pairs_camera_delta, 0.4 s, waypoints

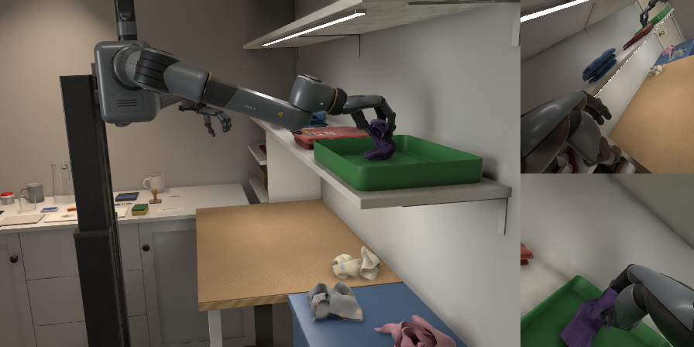R 302 -102 1174, 56 78 27, 81 -59 0, 5, tips 11 34 123, 24 53 125, 6 58 127, -13 50 122. L -187 -192 2164, 34 94 7, -84 27 47, 50, tips 17 -13 124, 27 -80 125, 6 -80 124, -16 -80 121. Base. Camera 1463, -4 -97 -22

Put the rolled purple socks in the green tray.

R: position x=+14 y=+18 z=+7 rotation rx=+0.0 ry=+0.1 rz=-0.1 grip=-5 thumb thumb_x=+9 thumb_y=+31 thumb_z=-13 index index_x=-2 index_y=-19 index_z=-9 middle middle_x=+0 middle_y=-16 middle_z=-7 ring ring_x=+0 ring_y=-2 ring_z=-1 | L: position x=+0 y=+0 z=+0 rotation rx=+0.0 ry=+0.3 rz=+0.5 grip=-1 thumb thumb_x=+0 thumb_y=+0 thumb_z=+0 index index_x=+0 index_y=+0 index_z=+0 ring ring_x=+0 ring_y=+0 ring_z=+0 | base forward=+0 left=+0 turn_left=+0.0
